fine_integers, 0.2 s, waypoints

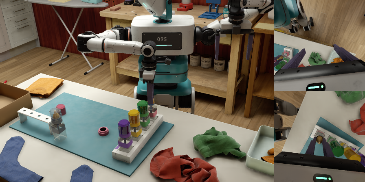R 390 -44 152, 0 0 -100, 100 -4 0, 28. L 288 333 331, 0 0 -100, 0 100 0, 128. Base. Camera 1699 81 916, -87 -13 -48, -12 99 -5
39044,-4419,15160,-22671,-21732,-48,2788,28779,33304,33077,3,31411,-7,12800,0,0,0

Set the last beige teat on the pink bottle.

38976,-4390,15049,-22671,-21729,-50,3683,28741,33310,33082,0,31415,-2,12800,21,-1,0
